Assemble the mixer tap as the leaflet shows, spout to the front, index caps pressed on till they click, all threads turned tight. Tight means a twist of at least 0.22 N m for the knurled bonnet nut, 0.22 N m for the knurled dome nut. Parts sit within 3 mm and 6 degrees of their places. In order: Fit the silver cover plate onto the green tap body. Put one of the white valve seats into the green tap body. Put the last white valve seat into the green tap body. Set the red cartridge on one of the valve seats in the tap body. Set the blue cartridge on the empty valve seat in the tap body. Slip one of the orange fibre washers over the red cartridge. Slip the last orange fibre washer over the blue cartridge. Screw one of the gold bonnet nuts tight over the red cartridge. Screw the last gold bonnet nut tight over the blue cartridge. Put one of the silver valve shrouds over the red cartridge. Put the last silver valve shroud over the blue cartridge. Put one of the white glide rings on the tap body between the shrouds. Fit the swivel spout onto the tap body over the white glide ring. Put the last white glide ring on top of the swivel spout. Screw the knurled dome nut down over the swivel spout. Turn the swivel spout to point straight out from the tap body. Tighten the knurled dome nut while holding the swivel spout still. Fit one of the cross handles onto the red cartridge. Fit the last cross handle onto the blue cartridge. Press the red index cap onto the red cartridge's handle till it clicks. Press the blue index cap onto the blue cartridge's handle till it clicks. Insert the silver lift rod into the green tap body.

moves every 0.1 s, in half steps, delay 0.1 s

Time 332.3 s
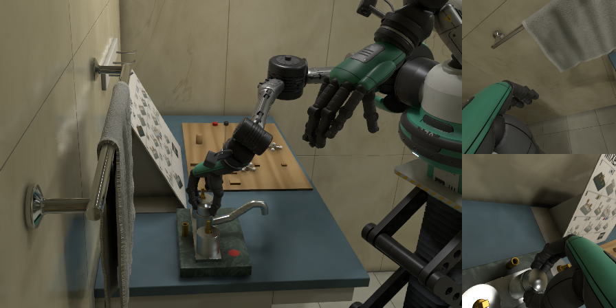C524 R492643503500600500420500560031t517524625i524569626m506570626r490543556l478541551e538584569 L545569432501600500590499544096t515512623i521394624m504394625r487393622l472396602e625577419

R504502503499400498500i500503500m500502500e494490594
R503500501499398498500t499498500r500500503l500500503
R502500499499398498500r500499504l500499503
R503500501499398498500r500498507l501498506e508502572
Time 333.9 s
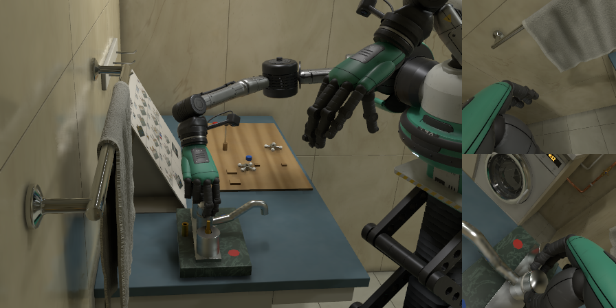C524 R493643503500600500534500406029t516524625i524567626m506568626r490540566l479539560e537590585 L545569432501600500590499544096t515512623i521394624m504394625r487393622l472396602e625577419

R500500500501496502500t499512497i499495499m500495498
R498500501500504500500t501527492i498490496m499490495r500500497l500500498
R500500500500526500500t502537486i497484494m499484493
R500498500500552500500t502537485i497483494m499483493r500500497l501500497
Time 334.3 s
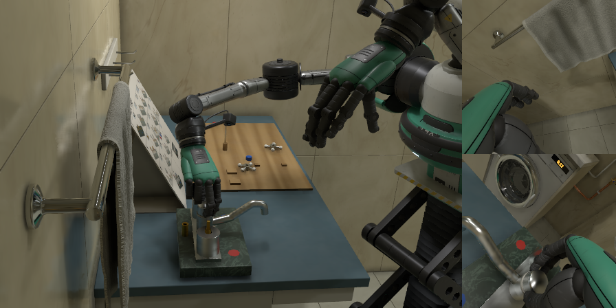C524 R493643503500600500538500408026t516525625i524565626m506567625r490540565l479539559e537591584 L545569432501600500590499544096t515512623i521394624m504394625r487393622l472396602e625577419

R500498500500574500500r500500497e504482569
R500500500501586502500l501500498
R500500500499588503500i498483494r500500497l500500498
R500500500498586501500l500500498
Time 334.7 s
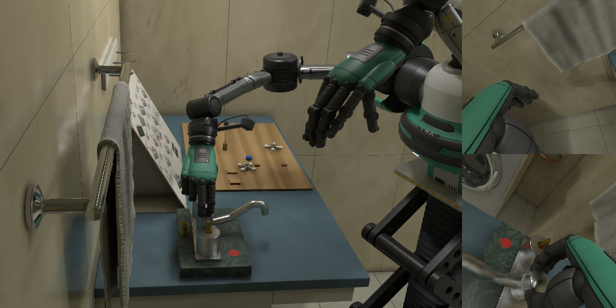C524 R493643503500600501492501400025t515526624i523565625m506567625r490540561l479539556e538587596 L545569432501600500590499544096t515512623i521394624m504394625r487393622l472396602e625577419

R498500501499584498500t506536486i498484494m500481492r500501497l500500498
R498500501500588500500e500500500
R498500501500594500500t509535485r500501498l500501498e498530486
R499498503501602502500t511535485m498480491r500501498
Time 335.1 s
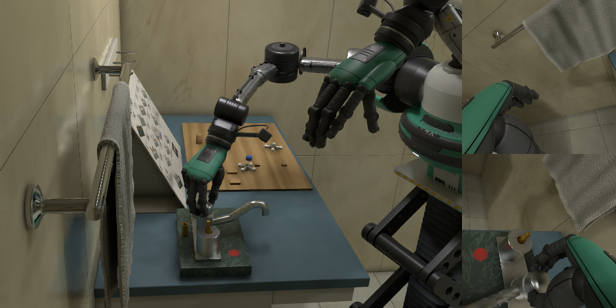C524 R493643502500600500436500423024t510527624i525564625m507568626r490541558l479539553e539584600 L545569432501600500590499544096t515512623i521394624m504394625r487393622l472396602e625577419

R499498503503610501500
R497498504503614501500t514534486m498478490r499501499l500501499
R497496504501618502500
R498496505501594502500t517533486i495484494r500502499l500501499
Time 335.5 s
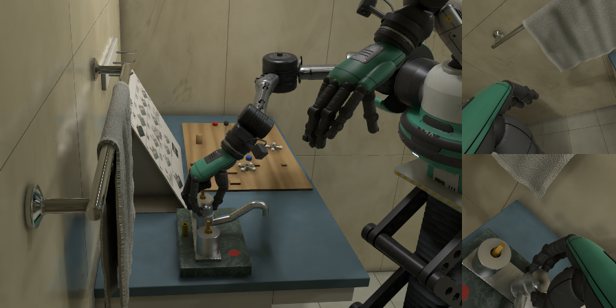C524 R493643502500600500401500487023t507528623i526563625m506569626r490542556l478541552e537588590 L545569432501600500590499544096t515512623i521394624m504394625r487393622l472396602e625577419

R500496504503550501500t520534486
R502496508
Rt525534486m499477490
Rt526535485
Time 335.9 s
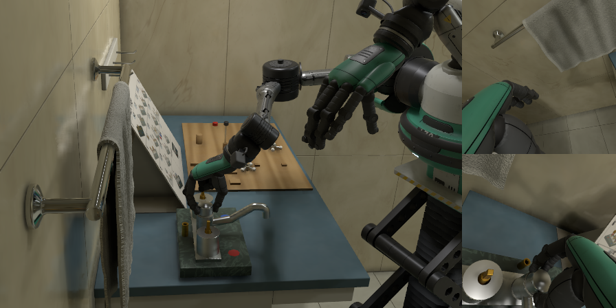C524 R492643502499600500404499528022t503529623i525562625m506570626r490543556l478542551e537590579 L544569432501600500590499544096t515512623i521394624m504394625r487393622l472396602e625577419

hold
hold
Ri495483493
hold
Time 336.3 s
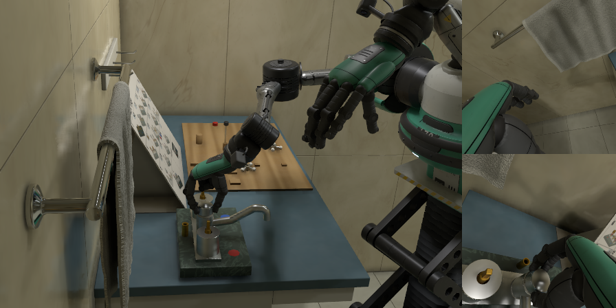C524 R492643502499600500404499527023t507528623i526563625m506569626r490543556l478542551e537589579 L544569432501600500590499544096t515512623i521394624m504394625r487393622l472396602e625577419

hold
hold
hold
Rt521535484i495481492
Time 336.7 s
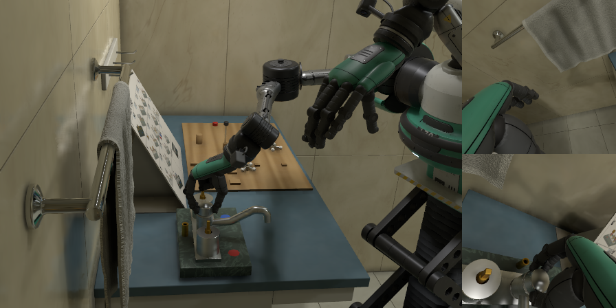C524 R492643502499600500404499528024t509528624i525564625m506569626r490543556l478542551e537589579 L544569432501600500590499544096t515512623i521394624m504394625r487393622l472396602e625577419

hold
hold
hold
hold
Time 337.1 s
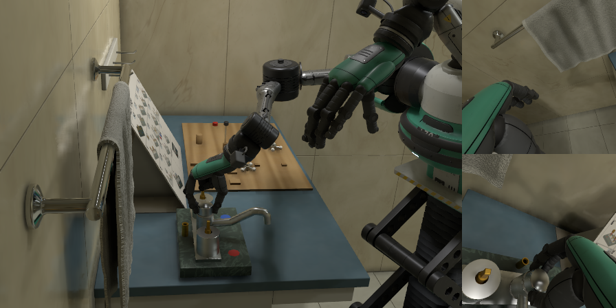C524 R492643502499600500404499528024t511527624i525565625m506568626r490543556l478542551e537589579 L544569432501600500590499544096t515512623i521394624m504394625r487393622l472396602e625577419

R502496504499504498500
Rt513529490i496483494m499483493
Rt506511498i498493499m500493498
Rt500499500i500501500m501500500
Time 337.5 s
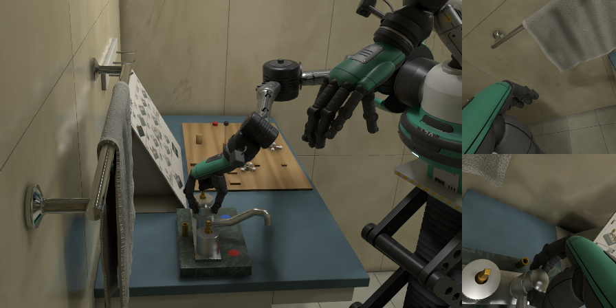C524 R492643502500600500404500528024t512527624i525565625m505568626r490543556l478542551e537589579 L544569432501600500590499544096t515512623i521394624m504394625r487393622l472396602e625577419

Rt500499500i500501500m501501500
Rt501499500i500502500m500502500
Rt501499500i499501500m500503500
Rt501495499i499504499m500505499r500499501l500500501
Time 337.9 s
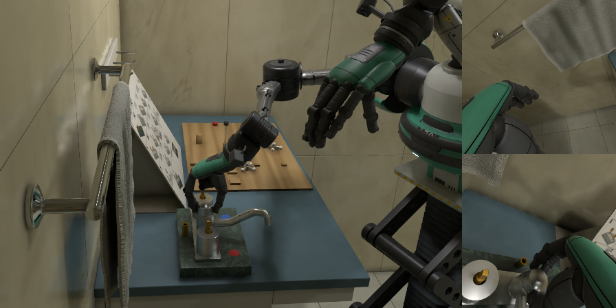C524 R492643503500600500404500529029t512525624i526568626m506570626r490543556l478542551e537589579 L545569432501600500590499544096t515512623i521394624m504394625r487393622l472396602e625577419

Rt502492499i499508499m500506499r500498504l500499504
Rt502494500i499508500m500503500r500499503l500499503
Rt502498500i499503500r500498506l501498505
R500498500t501501501m500499500r500499504l500500503
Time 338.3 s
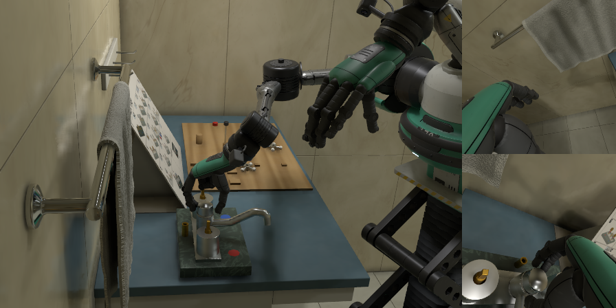C524 R492643503500600500404500530042t514518624i524576625m506576625r490542559l478541554e537589579 L545569432501600500590499544096t515512623i521394624m504394625r487393622l472396602e625577419

R500484500r500500504l500500503
R502466499t501502500i500498500m500497499r500500504l501499503
R511452499500490500500t501503500i500499501m500498500e498474510
R521448499500478500500t501513498i499495500m500494499r500499500l501500500e497470521
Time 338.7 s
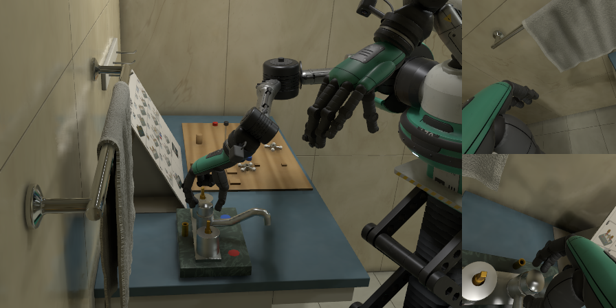C524 R492639503500600500404500530040t515519624i524575625m506574625r490541564l478540558e537588579 L545569432501600500590499544096t515512623i521394624m504394625r487393622l472396602e625577419

R526458499500462500500t500502500i500497500m500498500r500500501l500500501
R530476497500446500500t500508499i500494499m500495499r500500499l500500499
R532488498500436500500t500496501i501500500m500501501r500500501l500500501
R536496496499434498500
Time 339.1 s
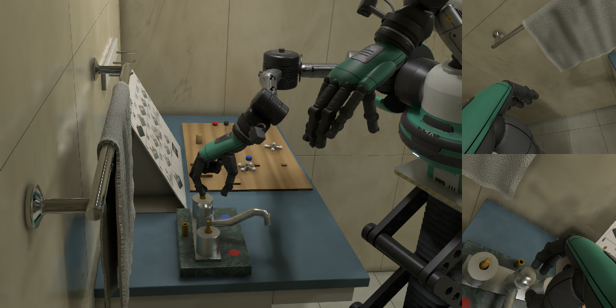C524 R498631502500600500400500504029t515526624i524570625m506570625r490540566l479539559e537584586 L545569432501600500590499544096t515512623i521394624m504394625r487393622l472396602e625577419

R540500496499434498500e507498556
R540500496499434498500i500501500
R540498496499434498500
R539500494499434498500
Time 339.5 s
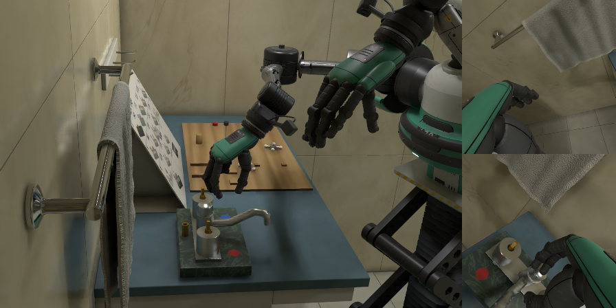C524 R505631501500600500409500457033t515523624i524571625m506571626r490540566l479539560e538584597 L545569432501600500590499544096t515512623i521394624m504394625r487393622l472396602e625577419

R539500494499436498500
R539500497499436498500
R540500496499434498500e507500523
R539500494499434498500
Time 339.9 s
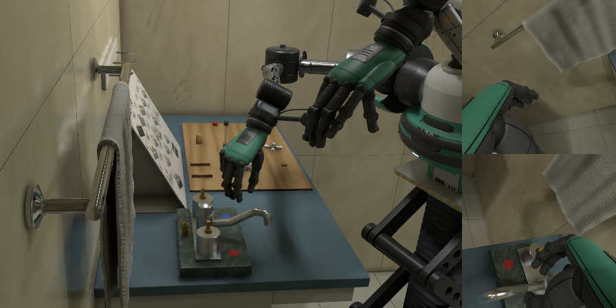C524 R514631500500600500439500421033t515523624i524572625m506571626r490540566l479539560e540585604 L545569432501600500590499544096t515512623i521394624m504394625r487393622l472396602e625577419

R533500495499438498500
R530504497499444498500
R521514499499460498500
R514522498500480500500
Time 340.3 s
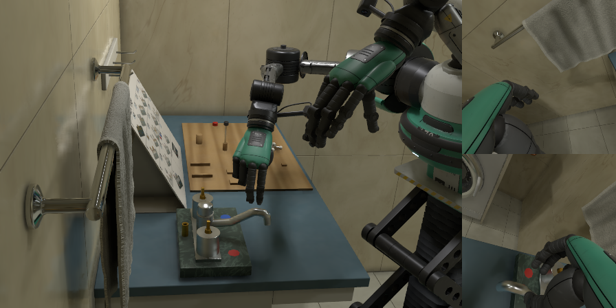C524 R521631499500600500479500402033t515523624i524572625m506571626r490540566l479539560e541586606 L545569432501600500590499544096t515512623i521394624m504394625r487393622l472396602e625577419

R508518498500494500500
hold
R501500502
hold
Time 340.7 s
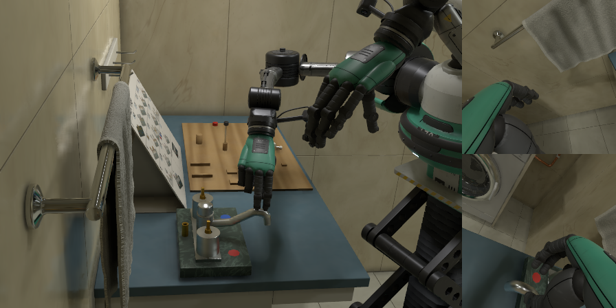C524 R523634499500600500488500401033t515523624i524572625m506571626r490540566l479539560e541588606 L545569432501600500590499544096t515512623i521394624m504394625r487393622l472396602e625577419

hold
hold
R500500500
R500502500
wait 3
R500514500
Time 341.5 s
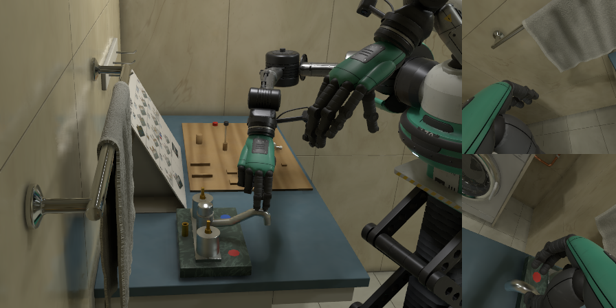C524 R523635499500600500488500401033t515523624i524572625m506571626r490540566l479539560e541588606 L545569432501600500590499544096t515512623i521394624m504394625r487393622l472396602e625577419

R500530500
R500536500
R500532500
R501520502
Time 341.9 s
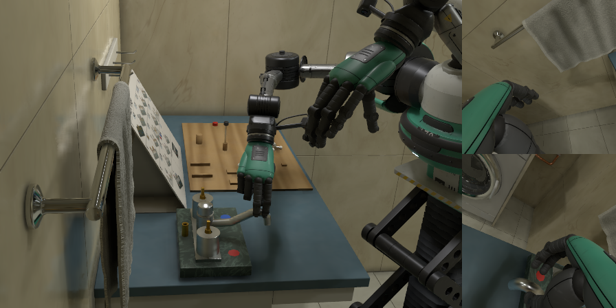C524 R523639499500600500488500401033t515523624i524572625m506571626r490540566l479539560e541590606 L545569432501600500590499544096t515512623i521394624m504394625r487393622l472396602e625577419

hold
hold
Rt500503500i500498500m500496500
R500500500t500505500i500496500m500494500
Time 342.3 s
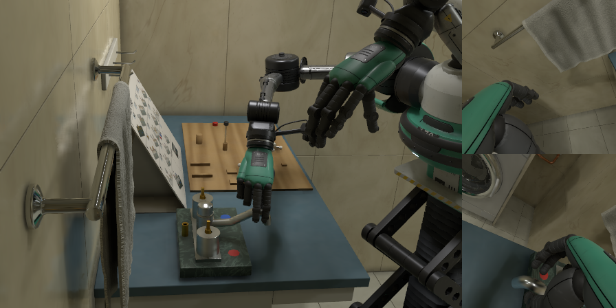C524 R523642499500600500488500401033t515523624i524572625m506571626r490540566l479539560e541591606 L545569432501600500590499544096t515512623i521394624m504394625r487393622l472396602e625577419

Rt500505500i500496500m500494500
Rt500502500i500496500m500494500
Rt500499500i500496501m500494500
Ri500496500m500494499
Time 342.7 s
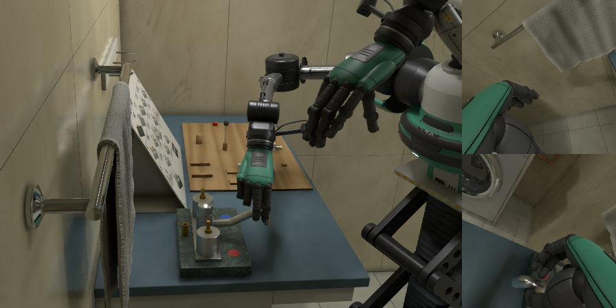C524 R523642499500600500488500401024t515526625i524567625m506563626r490540566l479539560e541591606 L545569432501600500590499544096t515512623i521394624m504394625r487393622l472396602e625577419

Ri500494500m500494500
Ri500493500m500495500
Rm500495500
Ri499494500m500499500
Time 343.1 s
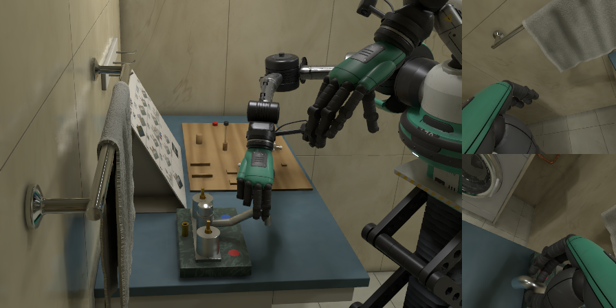C524 R523642499500600500488500401018t515525625i524559626m506556626r490540566l479539560e541591606 L545569432501600500590499544096t515512623i521394624m504394625r487393622l472396602e625577419

Ri499493499m500500499
Ri500493499
Rt500510498i499497499m500494498
Rt502524493i498491496m500489495r500500497l500500498
Rt503535487i496486493m499484492
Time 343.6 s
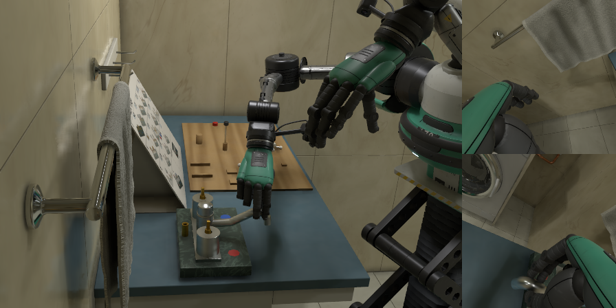C524 R523642499500600500488500401015t515525625i524554626m506556625r490540566l479539560e541591606 L545569432501600500590499544096t515512623i521394624m504394625r487393622l472396602e625577419

Rt504537485i496484492m498483491r500500497l501500497
Ri496483492m498482490r500500497
R501498502500496500500m497482490l501501497
R501498506500494500500r499500497
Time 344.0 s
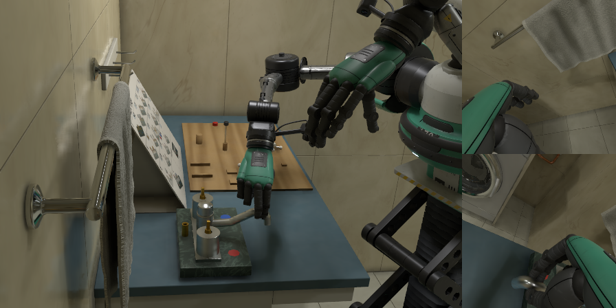C524 R523642499500600500488500401012t515528624i522554625m507555625r491540562l479539557e541591606 L545569432501600500590499544096t515512623i521394624m504394625r487393622l472396602e625577419

R499500507500494500500r499500497l500500498
R501500506i497482492l500500498e501490506
R501500506500496500500r500501497l500500498e501490506
R499500507e502498504
